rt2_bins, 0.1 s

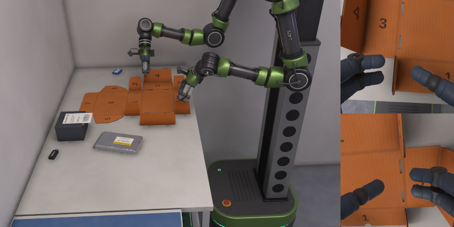R 562 -131 90, 2 4 -100, 0 -100 -4, 30, tips 0 -24 129, 12 23 131, -12 24 130. L 404 107 95, 53 0 -85, -1 -100 0, 30, tips 0 25 130, 12 -23 131, -12 -23 131. Base. Camera 475 1486 892, -2 -84 -54, -100 3 -2

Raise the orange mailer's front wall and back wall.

0 130 128 128 127 128 128 194 128 128 128 128 128 128 128 128 128 128 128 128 128 128 128 194 128 128 128 128 128 128 128 128 128 128 128 128
